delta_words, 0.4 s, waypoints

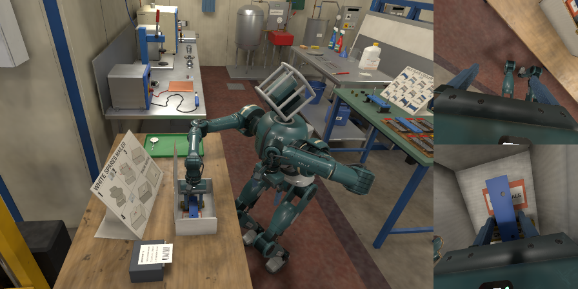R -63 885 848, 3 97 -24, -100 0 -10, 52. L 227 727 780, 0 100 0, -58 0 81, 110. Base. Camera 1721, 3 55 84, 100 -5 0

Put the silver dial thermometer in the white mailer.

R up 25 away 1 tipaway 0 L right 0 B500500500
